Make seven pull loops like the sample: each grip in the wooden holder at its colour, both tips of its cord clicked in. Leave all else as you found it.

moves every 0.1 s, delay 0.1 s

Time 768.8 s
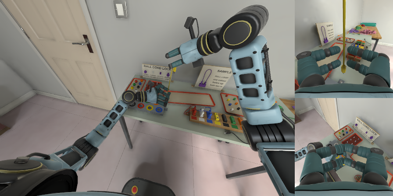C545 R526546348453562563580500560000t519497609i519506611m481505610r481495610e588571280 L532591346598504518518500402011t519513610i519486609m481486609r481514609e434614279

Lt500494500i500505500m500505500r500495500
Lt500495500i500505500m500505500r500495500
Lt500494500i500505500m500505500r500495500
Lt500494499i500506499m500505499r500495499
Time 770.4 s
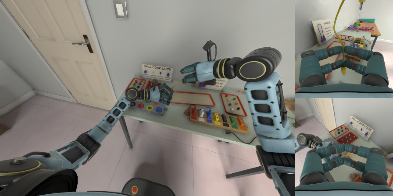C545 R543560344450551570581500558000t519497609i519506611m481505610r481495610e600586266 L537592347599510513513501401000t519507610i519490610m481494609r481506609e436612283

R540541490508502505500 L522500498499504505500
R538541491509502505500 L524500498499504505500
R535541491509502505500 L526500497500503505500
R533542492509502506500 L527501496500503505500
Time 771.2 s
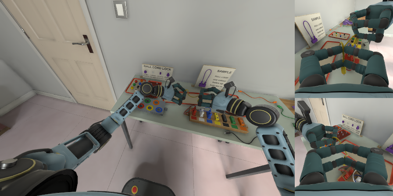C545 R566586339447529579583500556000t519497609i519506611m481505610r481495610e606605230 L554592345598522504504500400000t519507610i519491610m481494609r481506609e447606292

R511518497 L514500497
R505509498 L507500498500501501500
hold
hold
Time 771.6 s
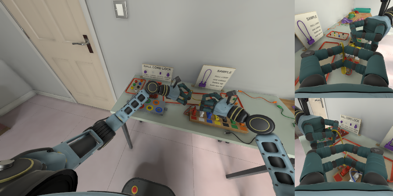C545 R570592338446524581583500555000t519497609i519506611m481505610r481495610e603607223 L559592344597524503503500400000t519507610i519491610m481494609r481506609e451603294

L499501499
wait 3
R498500499 L498501500
hold
L498500500
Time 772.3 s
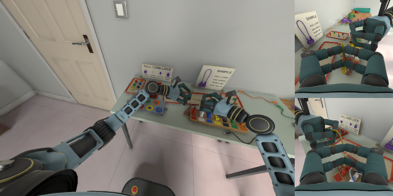C545 R570592338447524581583500555000t519497609i519506611m481505610r481495610e603608223 L559592344597524502502500400000t519507610i519491610m481494609r481506609e452603294

hold
hold
hold
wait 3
B500494500
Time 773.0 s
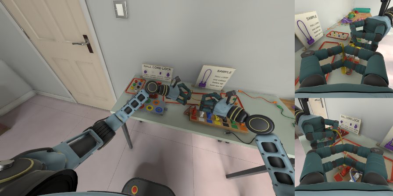C545 R570592338447524581583500555000t519497609i519506611m481505610r481495610e603608223 L558592345597524502503500400000t519507610i519491610m481494609r481506609e451603295

B500482500
B501468500
B501456500
B501447500
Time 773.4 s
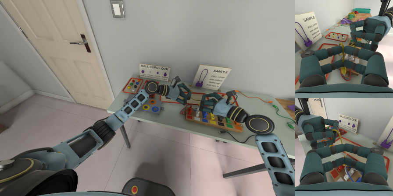C545 R571593340446524581583500555000t519497609i519506611m481505610r481495610e603608225 L560593346597524503503500400000t519507610i519491610m481494609r481506609e451604296

B501441500
B501440500
B501442500
B501448500
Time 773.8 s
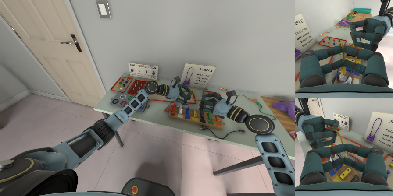C545 R570592339445524580583500556000t519497609i519506611m481505610r481495610e602608225 L559592345597525504504500400000t519507610i519491610m481494609r481506609e450603294

B501457500
B501468500
R497500500 B500481500
hold
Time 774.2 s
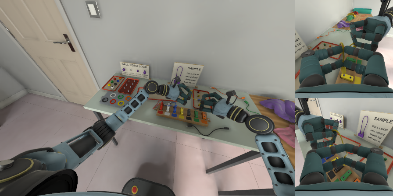C546 R570593336447524582584500554000t519497609i519506611m481505610r481495610e601609221 L559593343597525501501500400000t519507610i519491610m481494609r481506609e450605294

hold
hold
hold
hold
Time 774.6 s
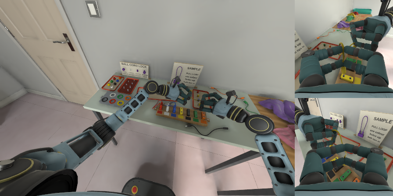C545 R571591339447524581584500555000t519497609i519506611m481505610r481495610e604606224 L559591345597524502502500400000t519507610i519491610m481494609r481506609e453602296

hold
hold
hold
hold
R500507500 L500509499
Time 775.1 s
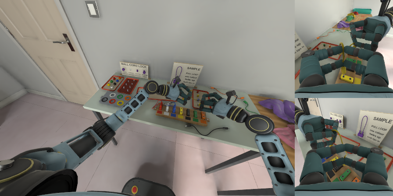C546 R569593336447524582584500554000t519497609i519506611m481505610r481495610e601609221 L558593343597524501501500400000t519507610i519491610m481494609r481506609e450605294

R500513500 L500518499
R500520500500501500500 L500528499
R499523499 L500531500
R499521499 L500529500
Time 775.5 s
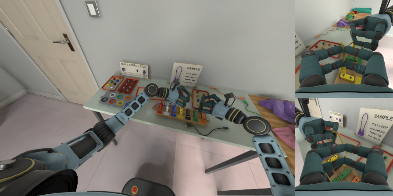C546 R569597337448524582584500554000t519497609i519506611m481505610r481495610e600610220 L558599343597524501501500400000t519507610i519491610m481494609r481506609e450606293

R499517499 L499523499500499500500
R500511499 L499514499
hold
hold
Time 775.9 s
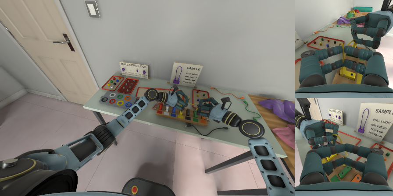C546 R569603337448524582585500553000t519497609i519506611m481505610r481495610e599611218 L558606343597524502502500400000t519507610i519491610m481494609r481506609e451608290

hold
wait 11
L504502499
L508503500
L510503500
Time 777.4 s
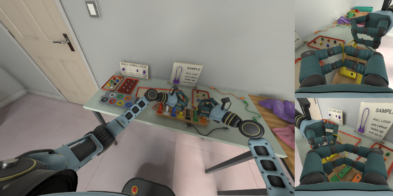C546 R569603337448524582585500553000t519497609i519506611m481505610r481495610e599611218 L558606343597524502502500400000t519507610i519491610m481494609r481506609e451608290

L509503500
hold
L503501499
hold
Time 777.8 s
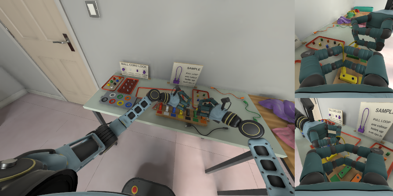C546 R569603337448524582585500553000t519497609i519506611m481505610r481495610e599611218 L561607343597524502502500400000t519507610i519491610m481494609r481506609e453608290

hold
hold
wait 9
L497501500
L496502500
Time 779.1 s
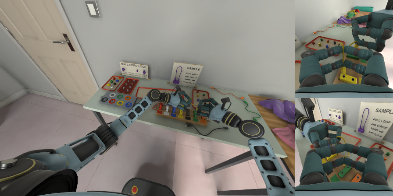C546 R569603337448524582585500553000t519497609i519506611m481505610r481495610e599611218 L562607343597524502502500400000t519507610i519490610m481494609r481506609e454607290

L497504500
L499505500
L501506500
L501506499
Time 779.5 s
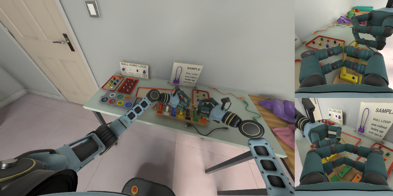C546 R569603337448524582585500553000t519497609i519506611m481505610r481495610e599611218 L561608343597524502502500400000t519507610i519490610m481494609r481506609e453608290

L501506499
L501506499
L500505500
L499505500
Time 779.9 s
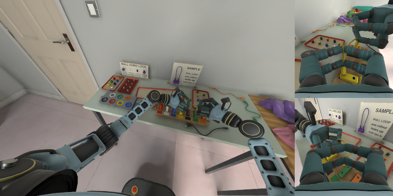C545 R571600339447524581584500554000t519497609i519506611m481505610r481495610e601609221 L563607346597524503503500400000t519507610i519490610m481494609r481506609e456605291

L496503499
L494502498t500490492i500514489m500511490r500489491
L492501497t500489491i500516487m500513488r500487489
L492502497t500488489i500518485m500515486r500486487
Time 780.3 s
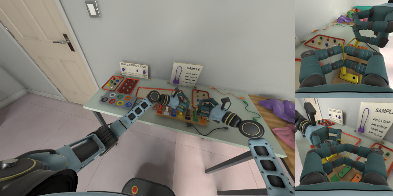C545 R571600340447524581584500554000t519497609i519506611m481505610r481495610e601609221 L562608346597524503503500400000t519507610i519491610m481494609r481506609e455605291

L494502498t500487488i500519483m500516485r500484485
Lt500486487i500520481m500517483r500483483
Lt500485487i500521481m500518483r500483483
hold
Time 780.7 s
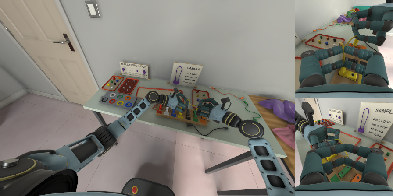C545 R571600340447524581584500554000t519497609i519506611m481505610r481495610e601609221 L561608346597524503503500400000t519506610i519491609m481495608r481505608e454606291

hold
Lm500517483
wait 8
L498503499
L498506499
L498509500
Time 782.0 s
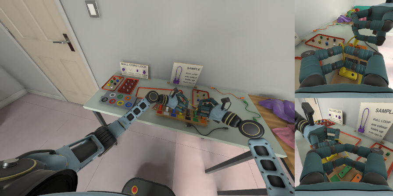C545 R571600340447524581584500554000t519497609i519506611m481505610r481495610e601609221 L561608346597524503503500400000t519506610i519491609m481495608r481505608e454606291

L499511500
L499512500
L499510500
L499509499r500483484
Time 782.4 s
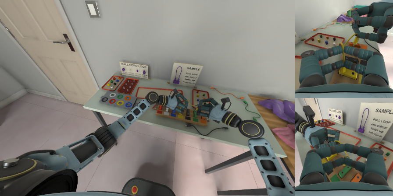C545 R571600340447524581584500554000t519497609i519506611m481505610r481495610e601609222 L561609346597524503503500400000t519506610i519491609m481495608r481505608e454607291

hold
hold
hold
hold
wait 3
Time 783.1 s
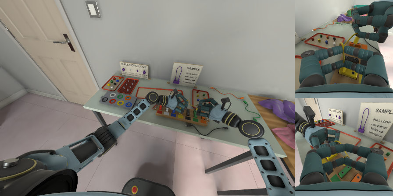C545 R571600340447524582584500554000t519497609i519506611m481505610r481495610e601609222 L561609346597525503503500400000t519506610i519491609m481495608r481505608e454606291

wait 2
L500505500
L500502499t500490490i500517485m500513488r500488488
L500500499t500501496i500505494m500501496r500500496
L500499499t500510499i500493499m500489501r500511501
L499498499t500512500i500490500m500487501r500514502
L499497498t500512501i500488502m500487501r500513502
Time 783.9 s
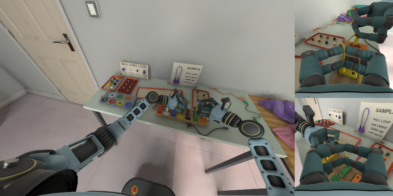C545 R571600340447524581584500554000t519497609i519506611m481505610r481495610e601609221 L561609346597525503503500400002t519509608i519491607m481491608r481508607e454606290

L498496494t500505501i500494501m500493501r500507501
L496494489m500498500r500502500
L494491481t500499500
R498499501 L490487475m500501500
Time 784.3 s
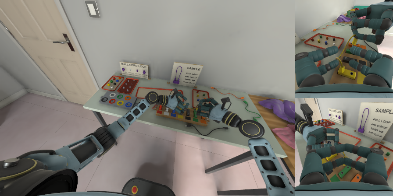C546 R569603337448524582585500553000t519497609i519506611m481505610r481495610e599611218 L559611342597525502502500400022t519520609i519481609m481481609r481519609e451610288

R492494507500499500500 L482481477500498502500
R483488516500498500500 L471476485499495504500
R473480526500497500500 L458477499498492506500
R465476533500496499500 L447482510497490507500
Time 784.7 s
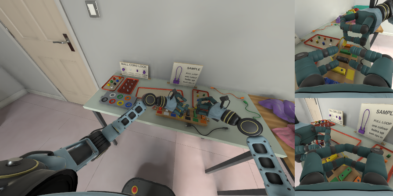C545 R569599342447524581583500555000t519497609i519506611m481505610r481495610e601609224 L555602338596526505506500400022t519519609i519481609m481481609r481519609e446609288

R456477533500495499500 L441488517497489507500
R449482529500495499500 L438491520498489507500
R443493518500495500500 L437493521498488507500
R441503507500495500500 L436493522498487507500
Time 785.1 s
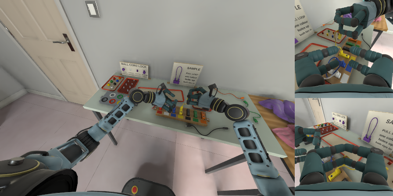C546 R555594349443525579581500558000t519497609i519506611m481505610r481495610e596610236 L536600339593534515517498401022t519519609i519481609m481481609r481519609e431611285

R451513494500494500500 L436494522498487507500
R466519485501494500500 L436494522499487506500
R492520478501494501500 L436494522499487505500
R513520476500495501500 L436494522499486505500
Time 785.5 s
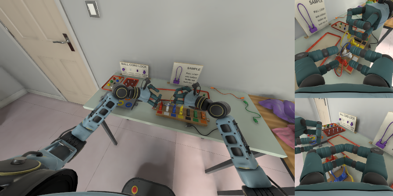C546 R538596350439525575577500563000t519497609i519506611m481505610r481495610e590613240 L515598347587541527531497405022t519519609i519481609m481481609r481519609e419608283

R528518476500496500500 L436494522500486504500
R531518478500497500500 L437494521500486504500
R524517484 L445495518500488503500
R515515490 L456496514500490502500
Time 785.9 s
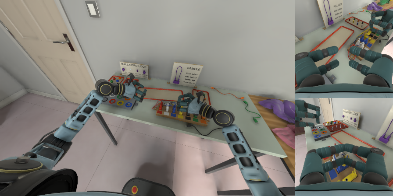C545 R545600345434524571574500568000t519497609i519506611m481505610r481495610e597610235 L496593357579545540546499411022t519519609i519481609m481481609r481519609e409602281

R507510496 L473498509
L486499505501496501500
hold
hold
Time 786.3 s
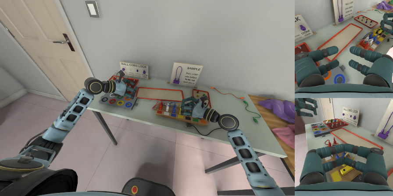C545 R549603343434524571573500568000t519497609i519506611m481505610r481495610e598610231 L484592361575547547553499415022t519519609i519481609m481481609r481519609e405600278

hold
hold
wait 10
R502502497
R504503495
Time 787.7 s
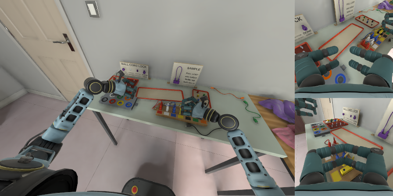C545 R549604343434524571573500568000t519497609i519506611m481505610r481495610e598610231 L484592361574547548554500416022t519519609i519481609m481481609r481519609e404600278

R505504493
R505504493
R503504496
R501505498
